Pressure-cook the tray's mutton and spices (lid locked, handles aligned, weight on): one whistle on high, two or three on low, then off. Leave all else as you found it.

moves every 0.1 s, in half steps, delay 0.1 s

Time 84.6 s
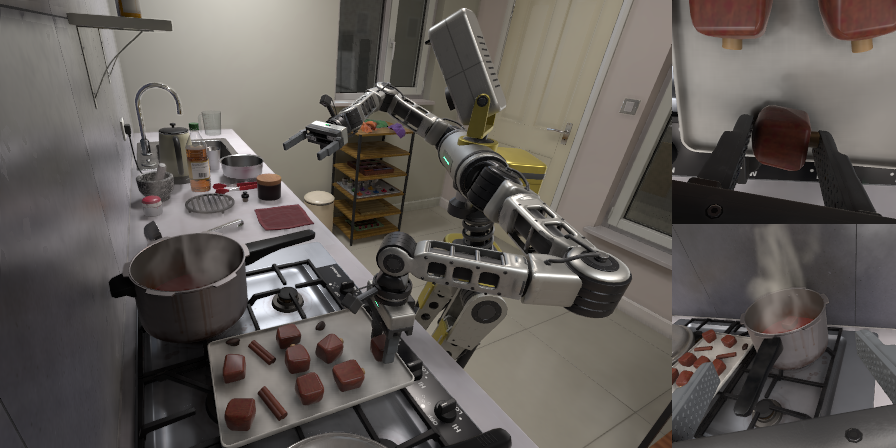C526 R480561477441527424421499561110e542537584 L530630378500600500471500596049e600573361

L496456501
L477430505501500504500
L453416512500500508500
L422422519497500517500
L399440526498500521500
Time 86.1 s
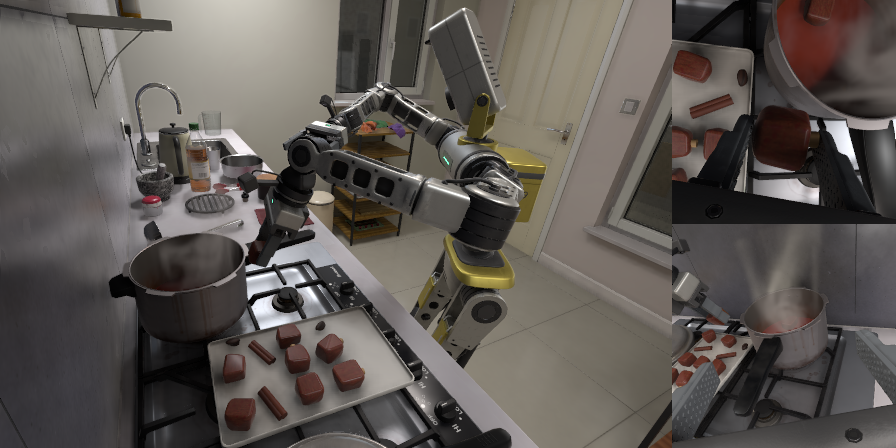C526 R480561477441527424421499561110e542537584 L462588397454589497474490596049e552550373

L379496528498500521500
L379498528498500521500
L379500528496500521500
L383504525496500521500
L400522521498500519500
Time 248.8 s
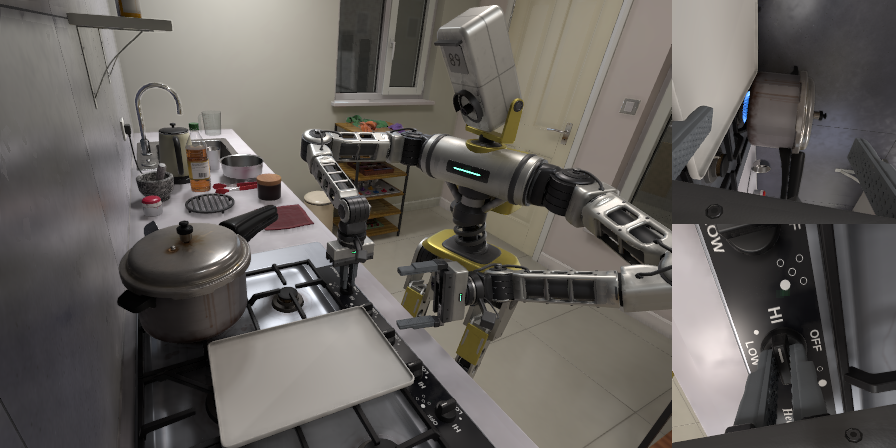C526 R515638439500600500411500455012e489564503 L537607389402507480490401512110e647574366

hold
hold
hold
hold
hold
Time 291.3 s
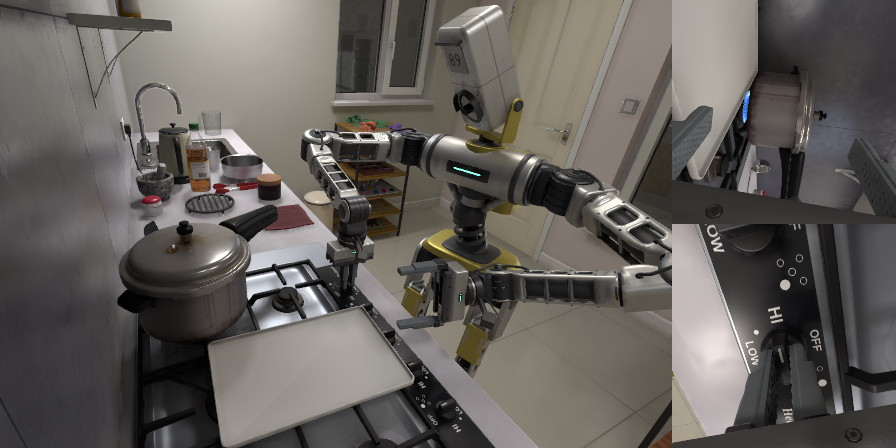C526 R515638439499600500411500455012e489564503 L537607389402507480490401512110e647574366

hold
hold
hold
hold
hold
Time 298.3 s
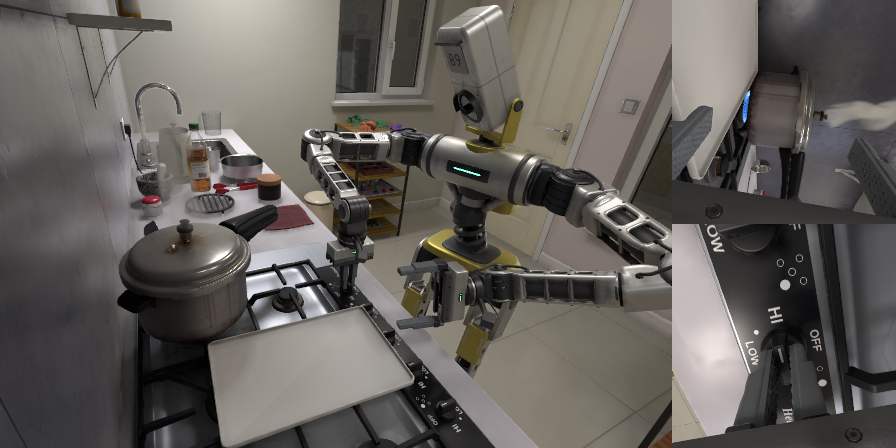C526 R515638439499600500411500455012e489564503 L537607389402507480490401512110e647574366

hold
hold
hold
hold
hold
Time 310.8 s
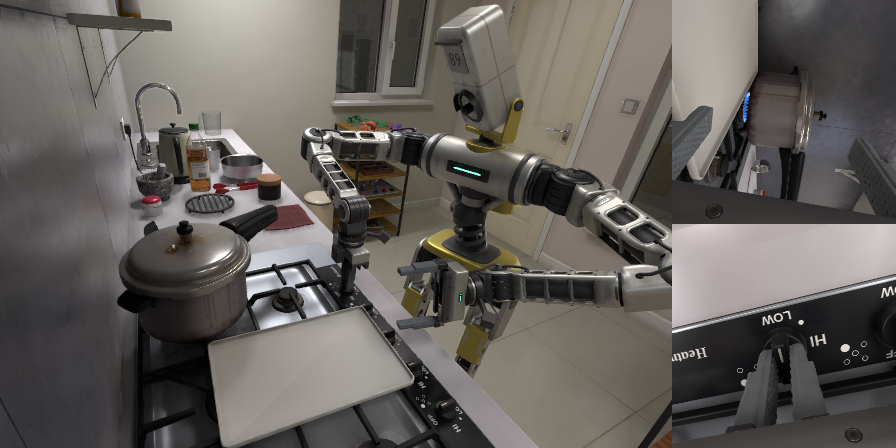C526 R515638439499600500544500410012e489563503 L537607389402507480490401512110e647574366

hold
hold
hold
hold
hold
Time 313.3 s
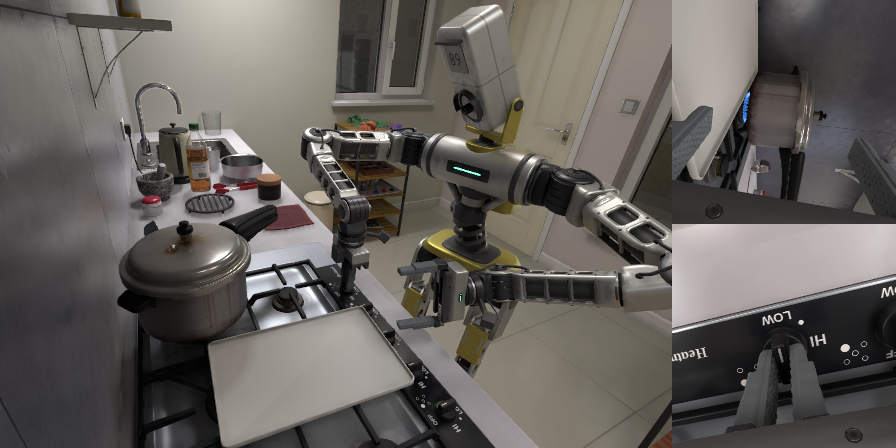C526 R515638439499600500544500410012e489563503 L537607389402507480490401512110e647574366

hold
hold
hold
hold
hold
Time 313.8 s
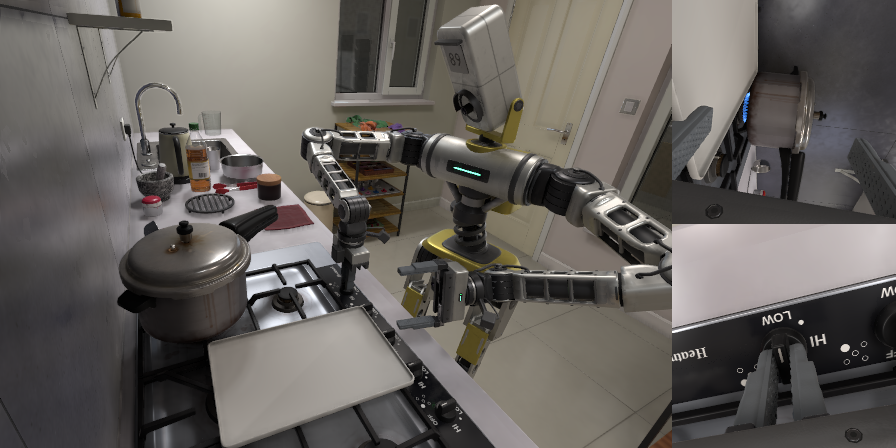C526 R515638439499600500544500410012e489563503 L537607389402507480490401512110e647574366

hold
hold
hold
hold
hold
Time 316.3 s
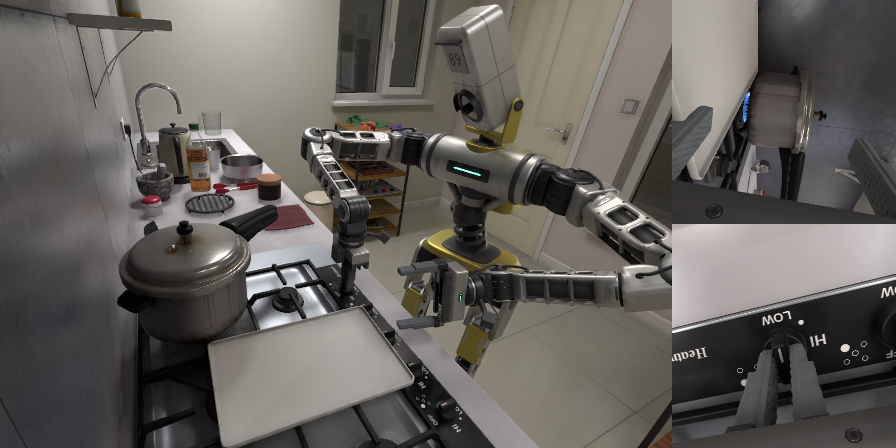C526 R515638439500600500544500410012e489563503 L537607389402507480490401512110e647574366

hold
hold
hold
hold
hold
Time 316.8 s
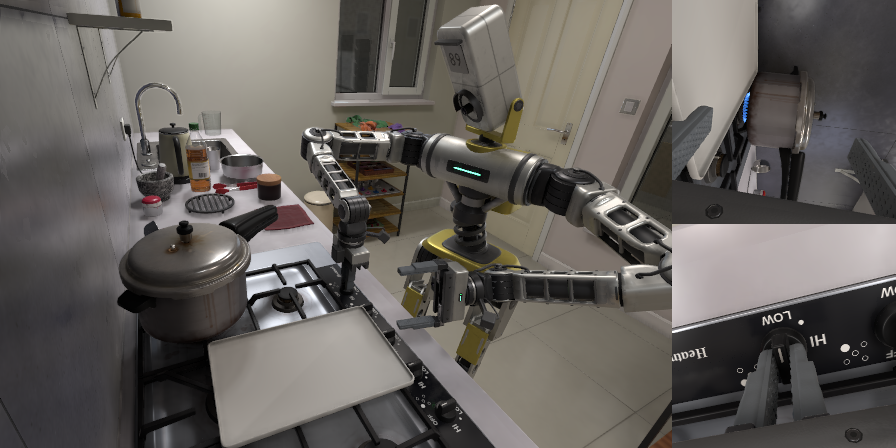C526 R515638439500600500544500410012e489563503 L537607389402507480490401512110e647574366

hold
hold
hold
hold
hold
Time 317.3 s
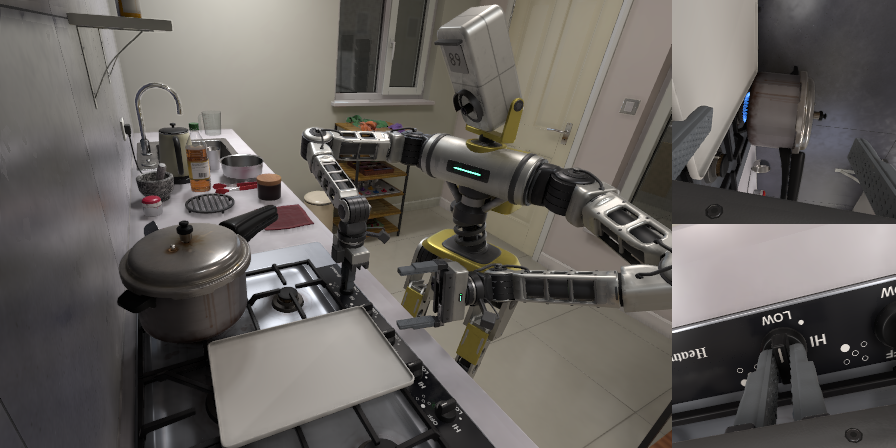C526 R515638439500600500544500410012e489563503 L537607389402507480490401512110e647574366

hold
hold
hold
hold
hold
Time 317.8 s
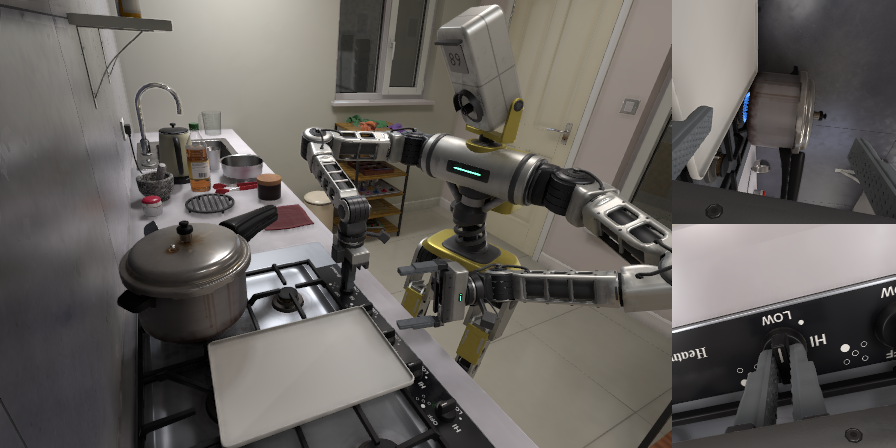C526 R515638439500600500544500410012e489563503 L537607389402507480490401512110e647574366

hold
hold
hold
hold
hold
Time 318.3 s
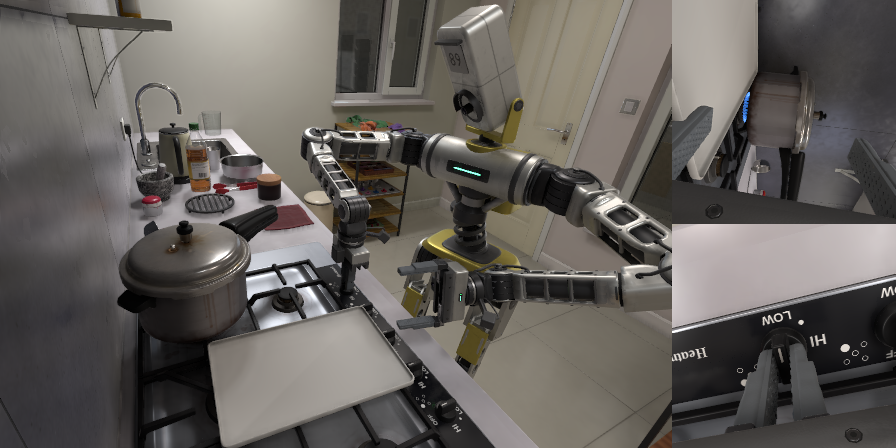C526 R515638439500600500544500410012e489563503 L537607389402507480490401512110e647574366

hold
hold
hold
hold
hold
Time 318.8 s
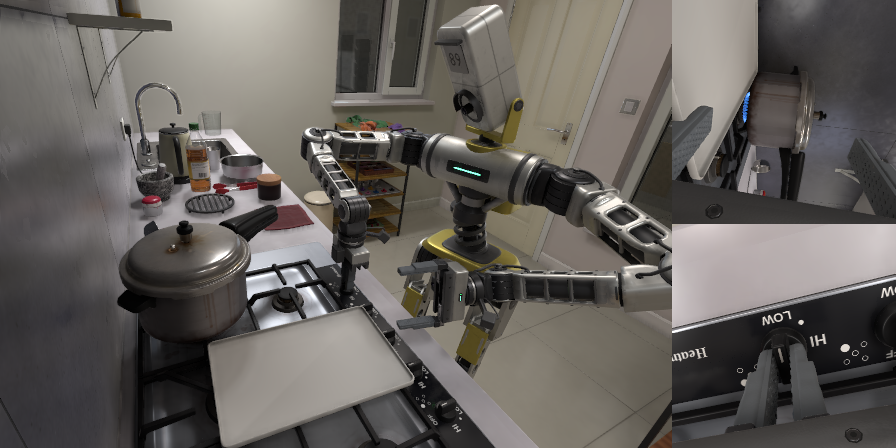C526 R515638439500600500544500410012e489563503 L537607389402507480490401512110e647574366

hold
hold
hold
hold
hold
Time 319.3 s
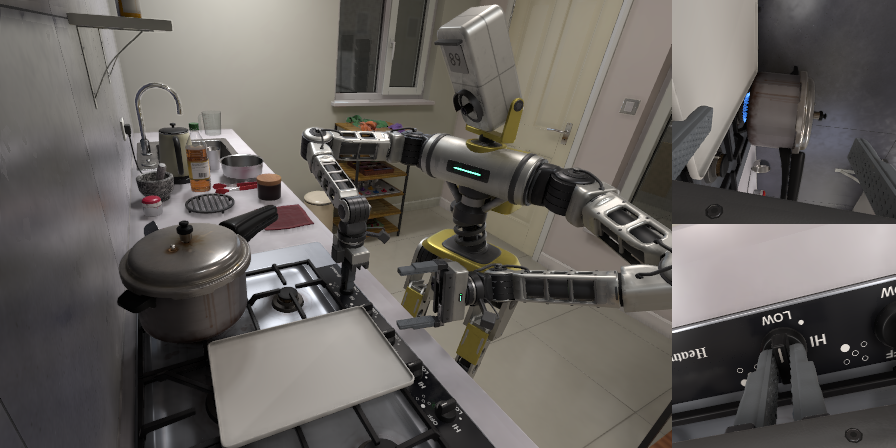C526 R515638439500600500544500410012e489563503 L537607389402507480490401512110e647574366

hold
hold
hold
hold
hold
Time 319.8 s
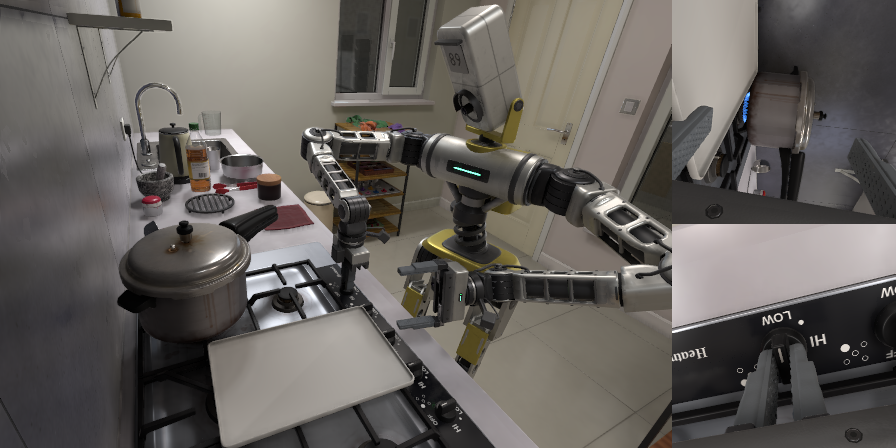C526 R515638439500600500544500410012e489563503 L537607389402507480490401512110e647574366

hold
hold
hold
hold
hold
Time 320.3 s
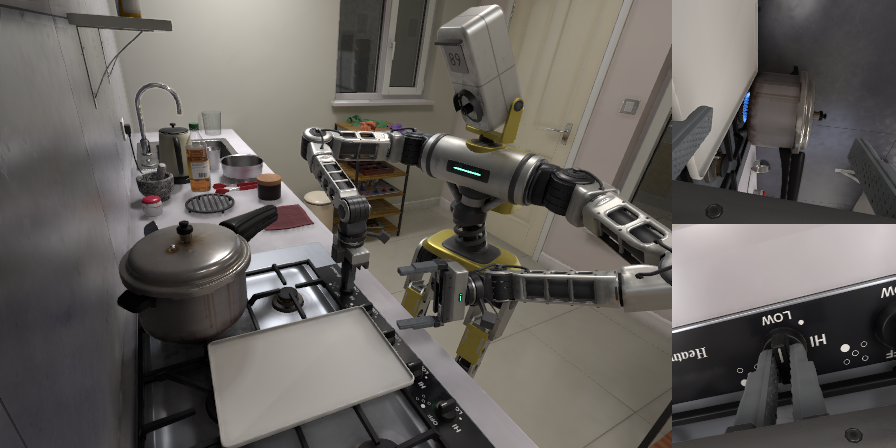C526 R515638439500600500544500410012e489563503 L537607389402507480490401512110e647574366

hold
hold
hold
hold
hold
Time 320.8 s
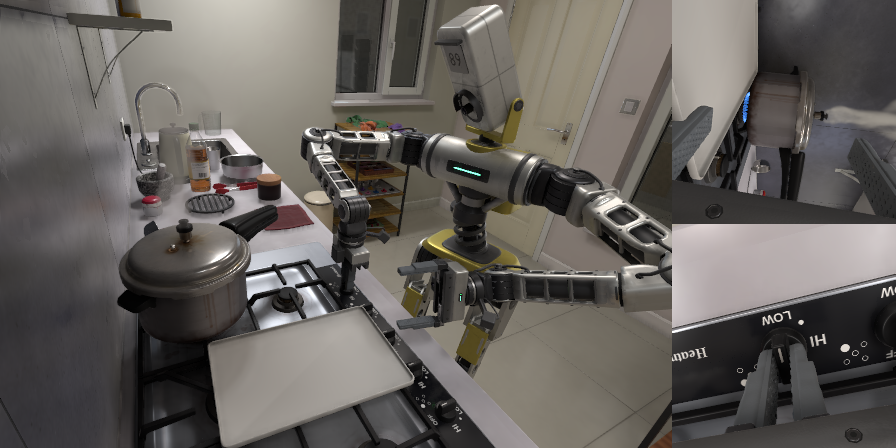C526 R515638439500600500544500410012e489563503 L537607389402507480490401512110e647574366

hold
hold
hold
hold
hold
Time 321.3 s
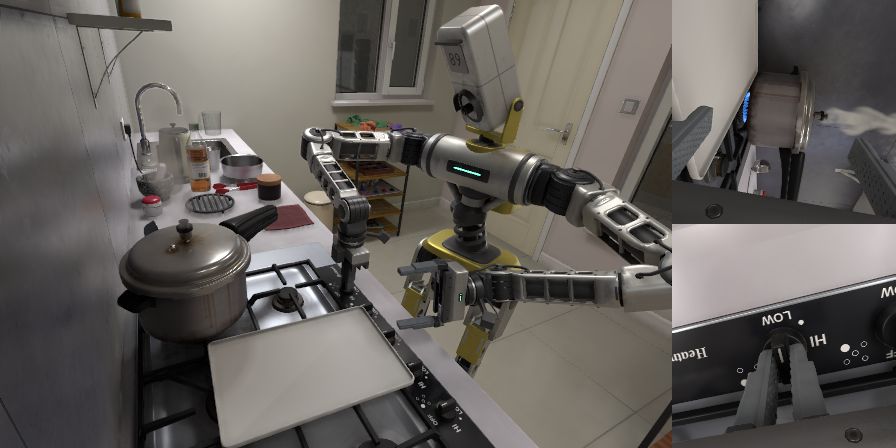C526 R515638439500600500544500410012e489563503 L537607389402507480490401512110e647574366

hold
hold
hold
hold
hold
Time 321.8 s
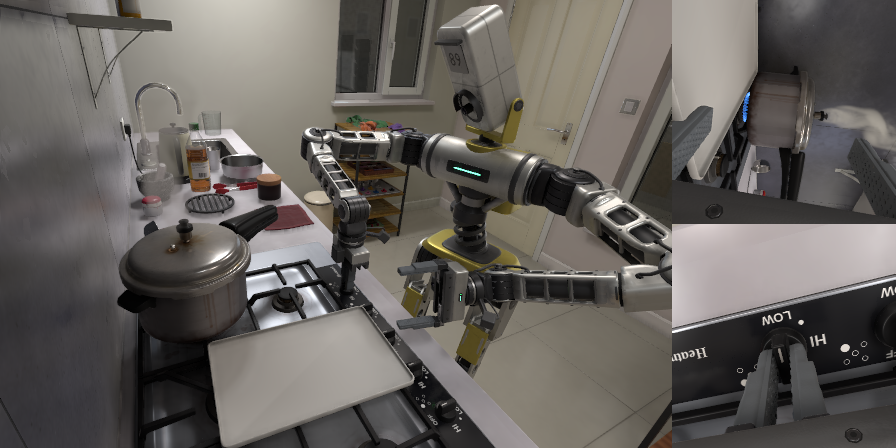C526 R515638439500600500544500410012e489563503 L537607389402507480490401512110e647574366

hold
hold
hold
hold
hold
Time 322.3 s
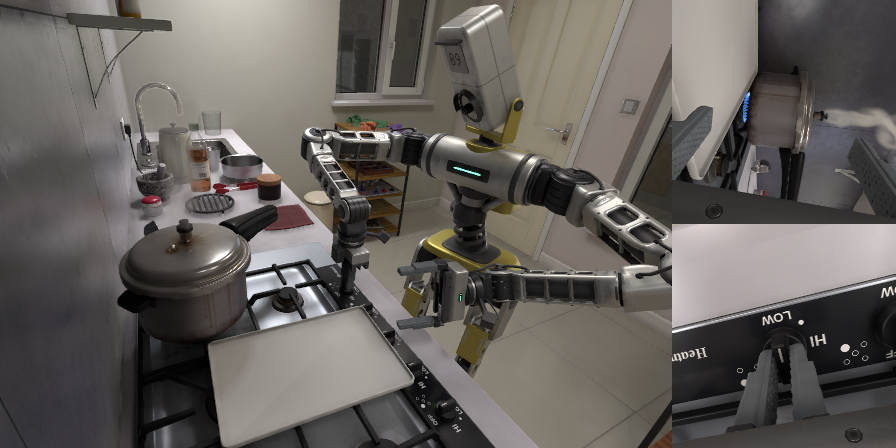C526 R515638439500600500544500410012e489563503 L537607389402507480490401512110e647574366

hold
hold
hold
hold
hold
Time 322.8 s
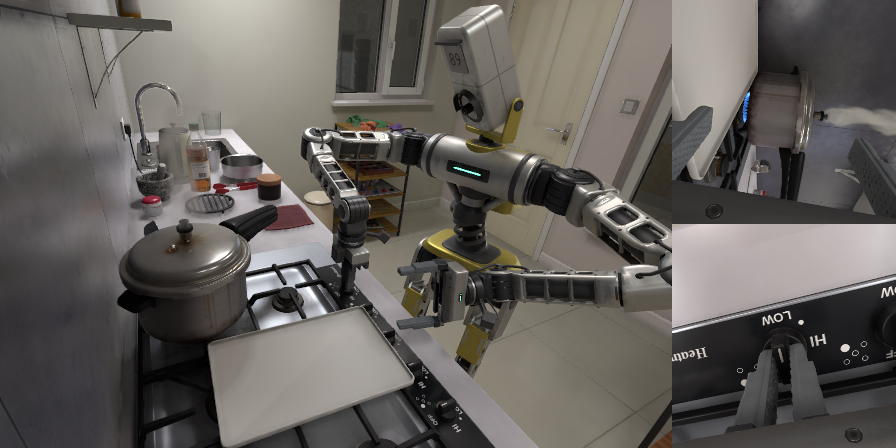C526 R515638439500600500544500410012e489563503 L537607389402507480490401512110e647574366

hold
hold
hold
hold
hold
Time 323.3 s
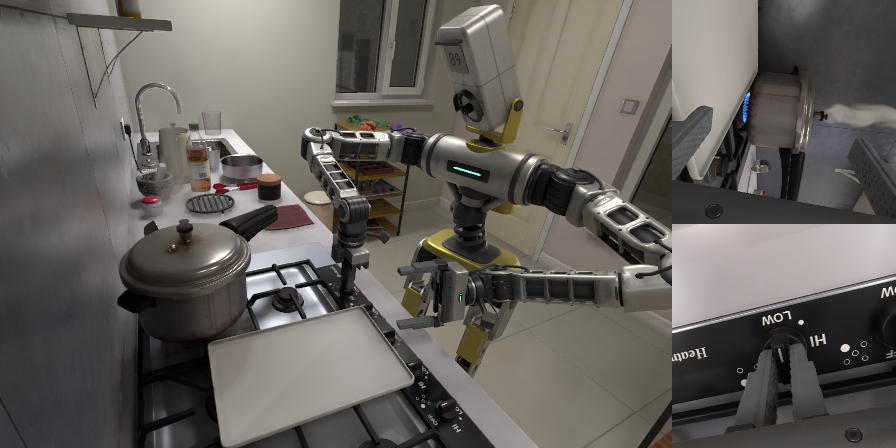C526 R515638439500600500544500410012e489563503 L537607389402507480490401512110e647574366

hold
hold
hold
hold
hold
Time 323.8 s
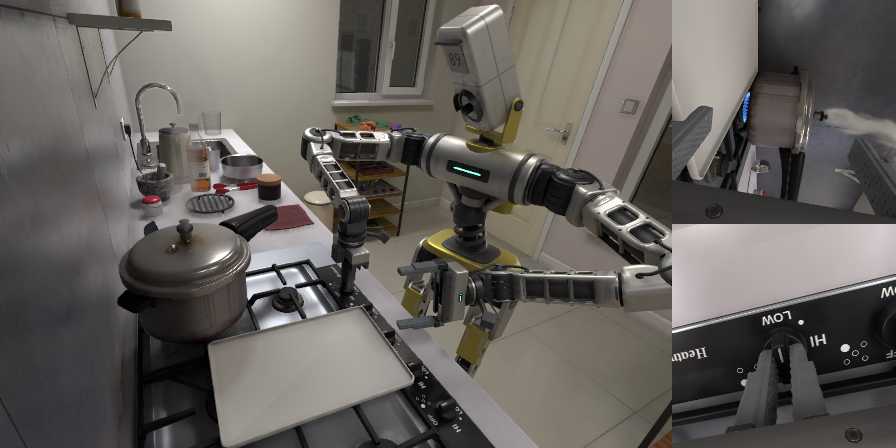C526 R515638439500600500544500410012e489563503 L537607389402507480490401512110e647574366

hold
hold
hold
hold
hold
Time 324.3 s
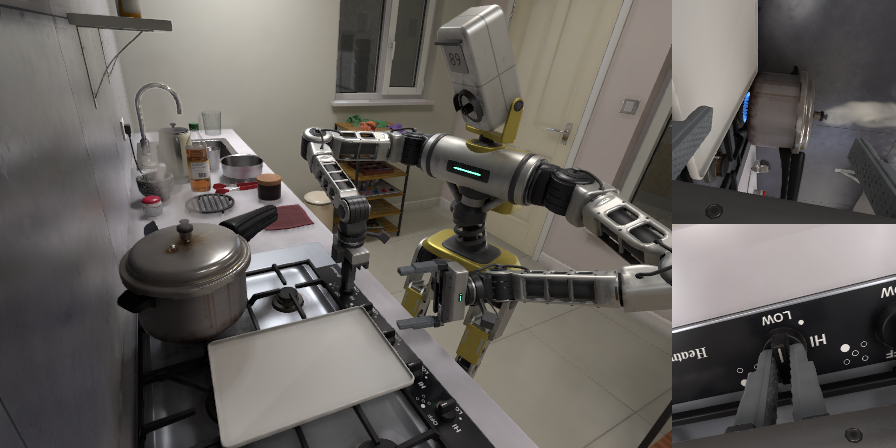C526 R515638439500600500544500410012e489563503 L537607389402507480490401512110e647574366

hold
hold
hold
hold
hold
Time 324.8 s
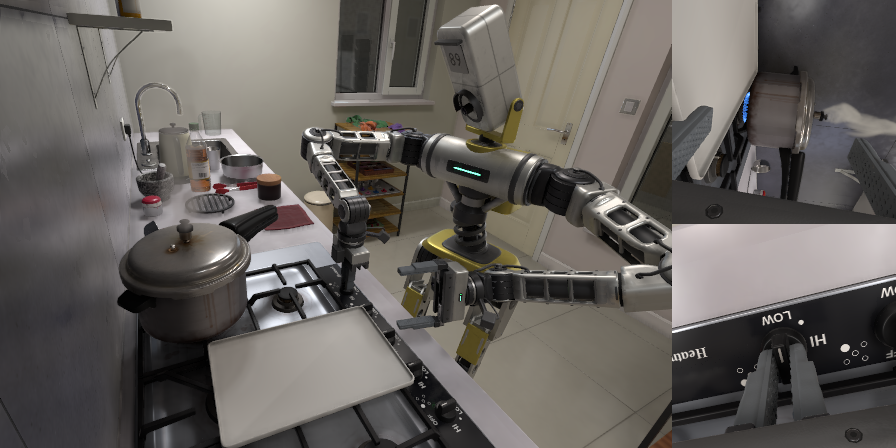C526 R515638439500600500544500410012e489563503 L537607389402507480490401512110e647574366

hold
hold
hold
hold
hold
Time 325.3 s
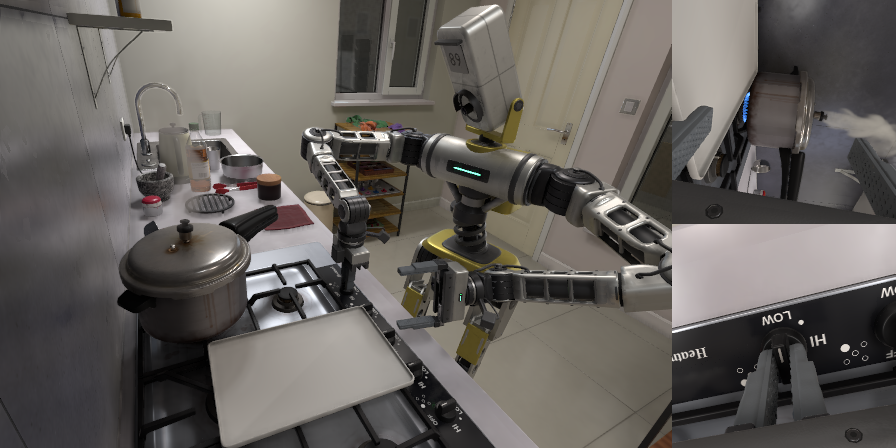C526 R515638439500600500544500410012e489563503 L537607389402507480490401512110e647574366

hold
hold
hold
hold
hold
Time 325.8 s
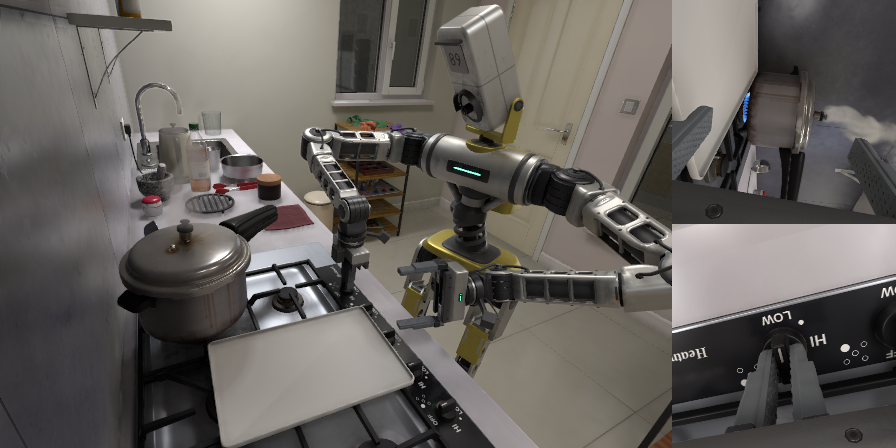C526 R515638439500600500544500410012e489563503 L537607389402507480490401512110e647574366

hold
hold
hold
hold
hold
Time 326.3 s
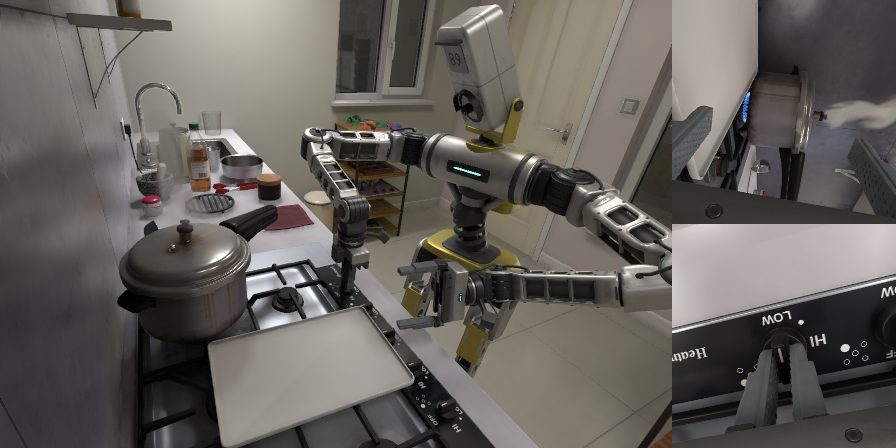C526 R515638439500600500544500410012e489563503 L537607389402507480490401512110e647574366

hold
hold
hold
hold
hold
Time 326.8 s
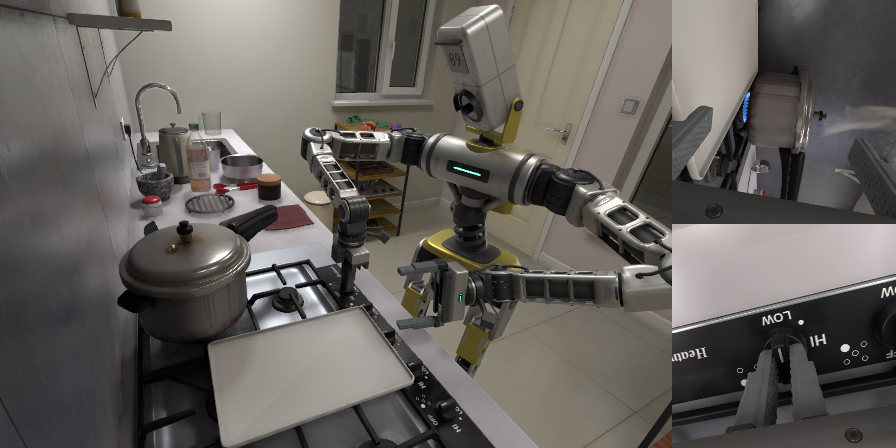C526 R515638439500600500544500410012e489563503 L537607389402507480490401512110e647574366

hold
hold
hold
hold
hold
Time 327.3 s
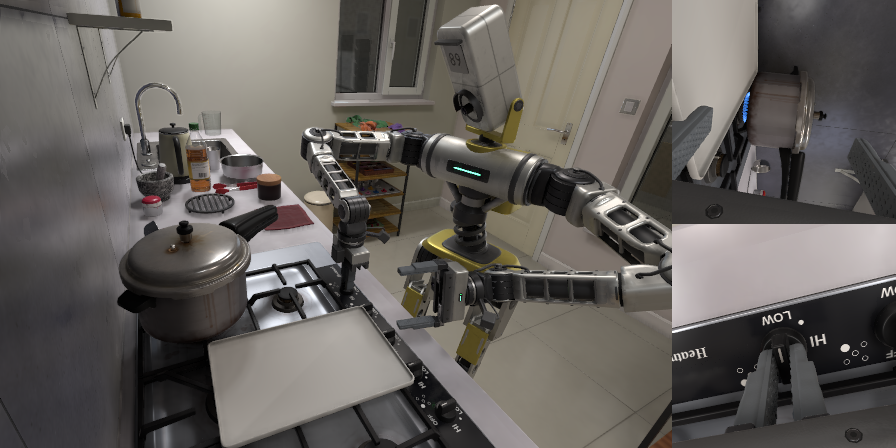C526 R515638439500600500544500410012e489563503 L537607389402507480490401512110e647574366

hold
hold
hold
hold
hold
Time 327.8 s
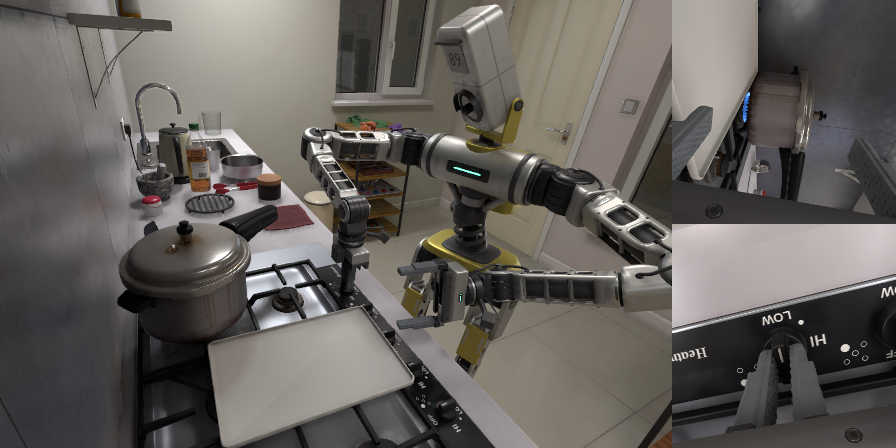C526 R515638439500600500544500410012e489563503 L537607389402507480490401512110e647574366

hold
hold
hold
hold
hold
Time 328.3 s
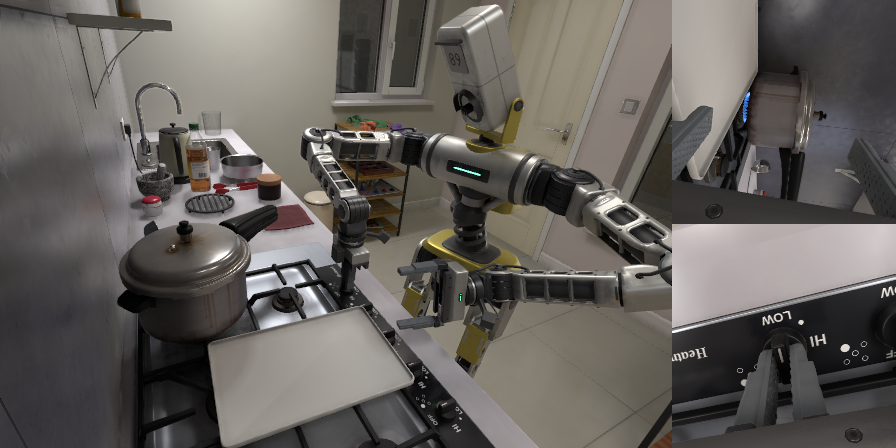C526 R515638439500600500544500410012e489563503 L537607389402507480490401512110e647574366

hold
hold
hold
hold
hold
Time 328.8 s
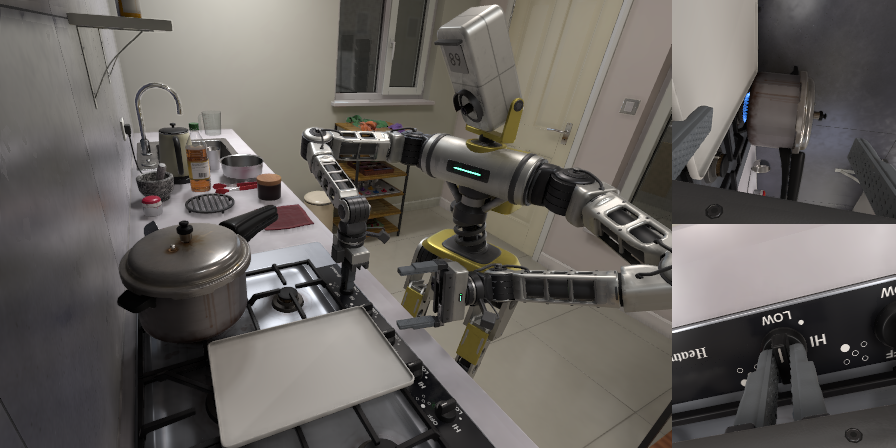C526 R515638439500600500544500410012e489563503 L537607389402507480490401512110e647574366

hold
hold
hold
hold
hold
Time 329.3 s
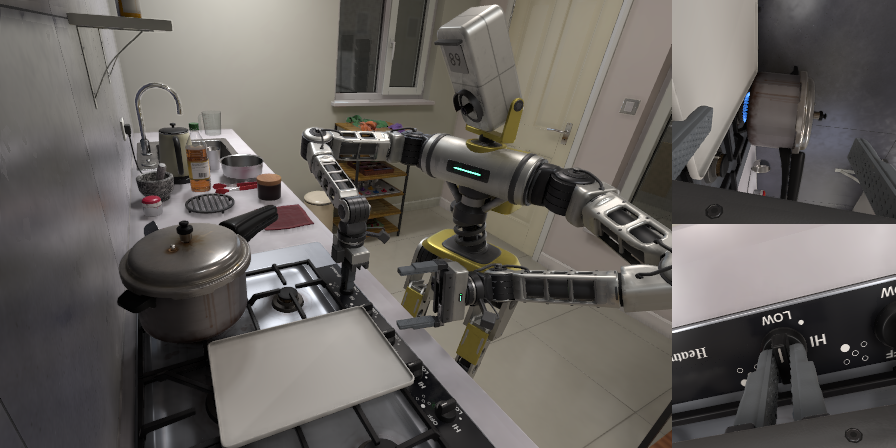C526 R515638439500600500544500410012e489563503 L537607389402507480490401512110e647574366

hold
hold
hold
hold
hold
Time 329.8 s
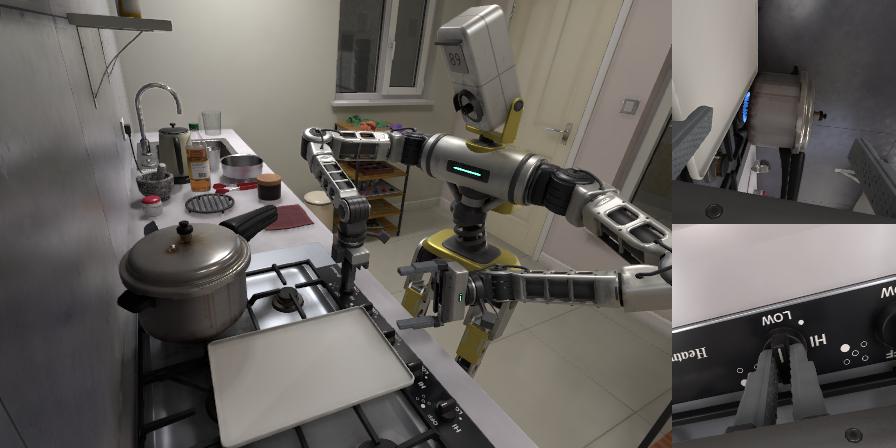C526 R515638439500600500544500410012e489563503 L537607389402507480490401512110e647574366

hold
hold
hold
hold
hold
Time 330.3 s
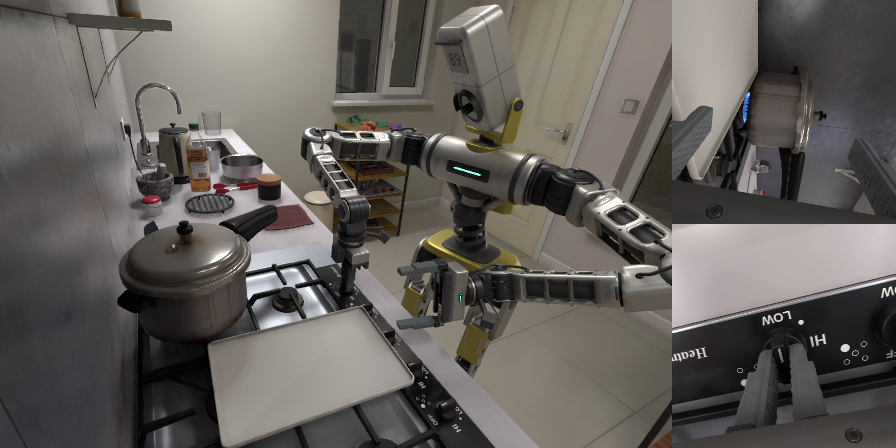C526 R515638439500600500544500410012e489563503 L537607389402507480490401512110e647574366

hold
hold
hold
hold
hold
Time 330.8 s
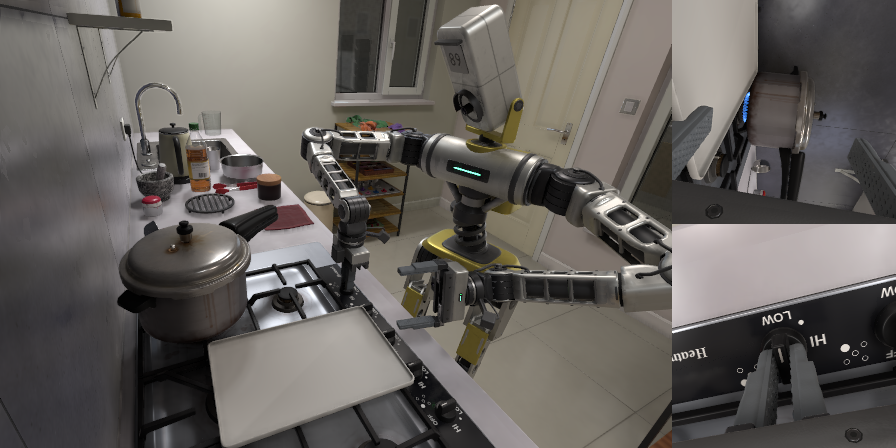C526 R515638439500600500544500410012e489563503 L537607389402507480490401512110e647574366

hold
hold
hold
hold
hold
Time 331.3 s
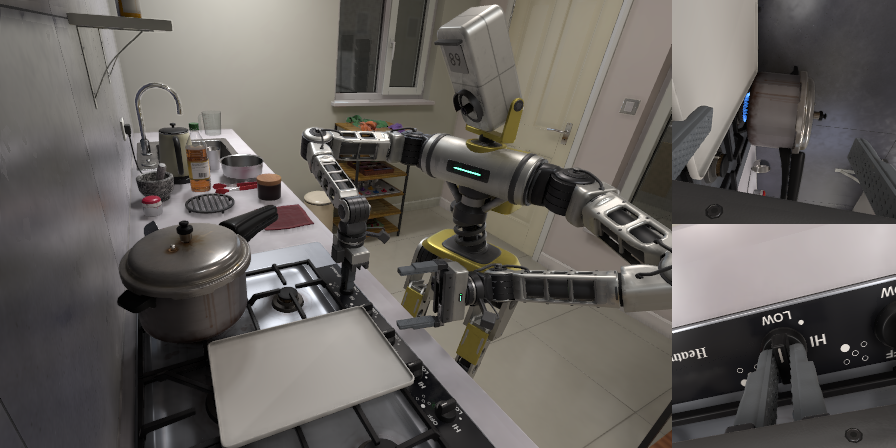C526 R515638439500600500544500410012e489563503 L537607389402507480490401512110e647574366

hold
hold
hold
hold
hold
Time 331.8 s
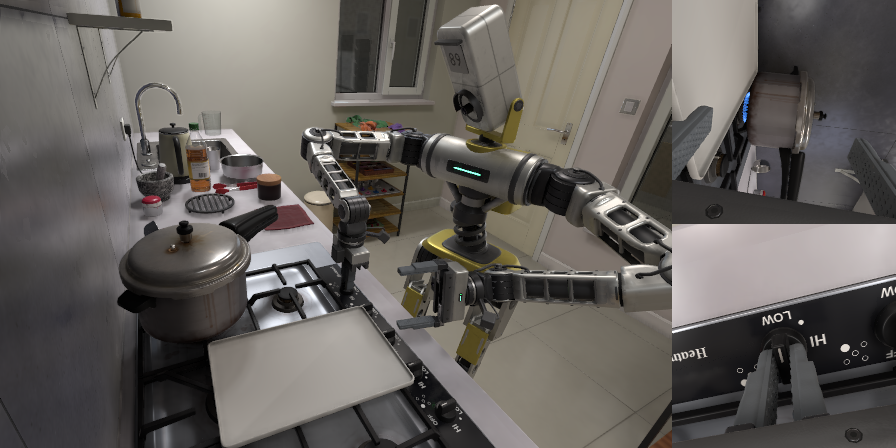C526 R515638439500600500544500410012e489563503 L537607389402507480490401512110e647574366

hold
hold
hold
hold
hold
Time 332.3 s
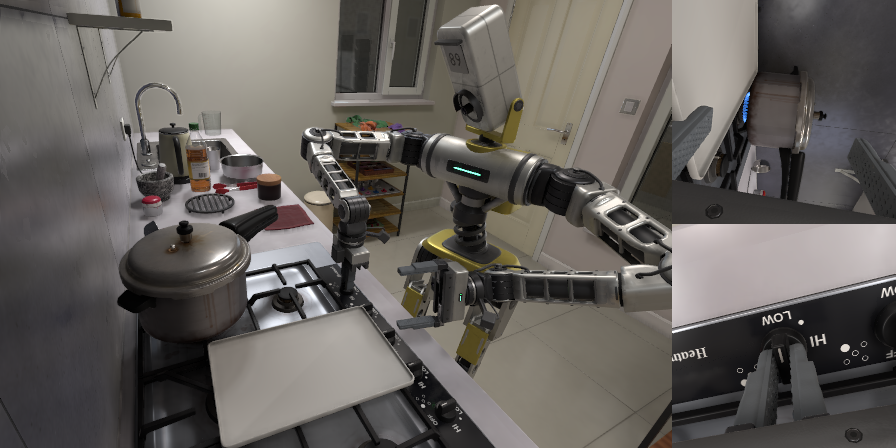C526 R515638439500600500544500410012e489563503 L537607389402507480490401512110e647574366

hold
hold
hold
hold
hold
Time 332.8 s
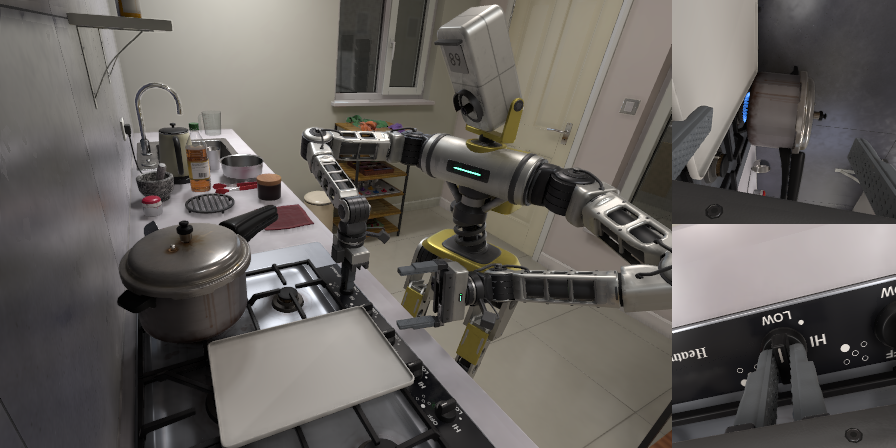C526 R515638439500600500544500410012e489563503 L537607389402507480490401512110e647574366

hold
hold
hold
hold
hold
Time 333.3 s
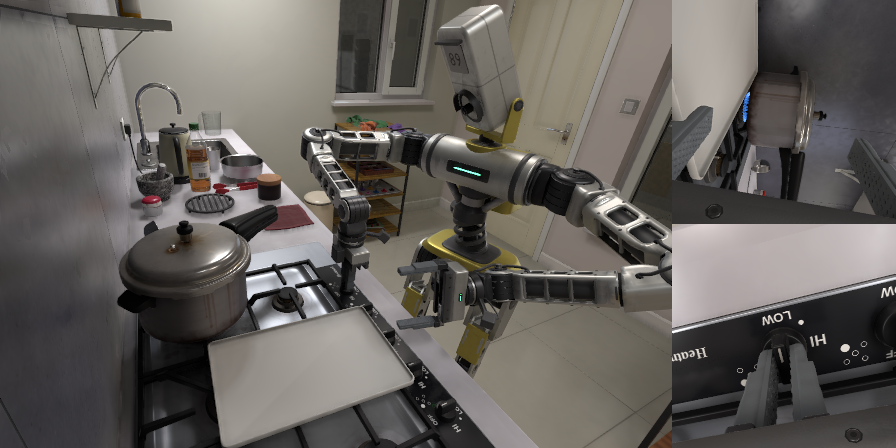C526 R515638439500600500544500410012e489563503 L537607389402507480490401512110e647574366

hold
hold
hold
hold
hold
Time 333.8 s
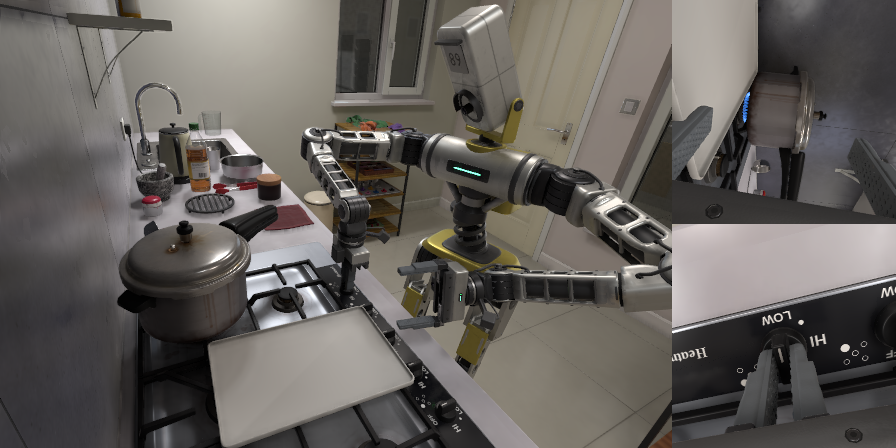C526 R515638439500600500544500410012e489563503 L537607389402507480490401512110e647574366

hold
hold
hold
hold
hold
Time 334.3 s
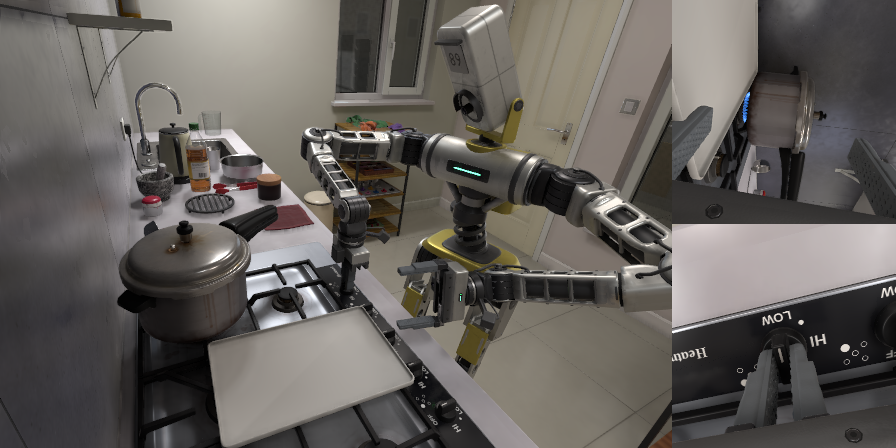C526 R515638439500600500544500410012e489563503 L537607389402507480490401512110e647574366

hold
hold
hold
hold
hold
